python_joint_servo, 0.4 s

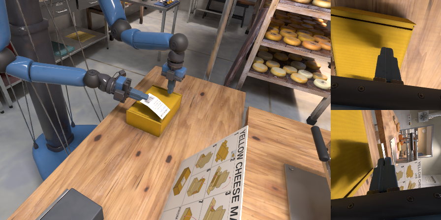R joints -28 -17 102 103 18 -11, 509 -67 142, 97 17 -16, 16 2 99, 0. L joints -16 27 79 0 -105 -78, 573 76 118, 0 0 -100, 100 -7 0, 0. Torso joints 736. Base. Camera 770 -690 643, -20 75 -63, 93 36 13
right.servo_j([-0.486, -0.304, 1.784, 1.800, 0.322, -0.187])
right.gripper.move(0.000)
left.servo_j([-0.277, 0.467, 1.371, -0.004, -1.839, -1.368])
left.gripper.move(0.000)
torso.move(0.736)
base.move(0.000, 0.000, 0.000)

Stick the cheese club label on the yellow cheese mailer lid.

right.servo_j([-0.722, -0.289, 1.727, 1.695, 0.525, -0.039])
right.gripper.move(0.005)
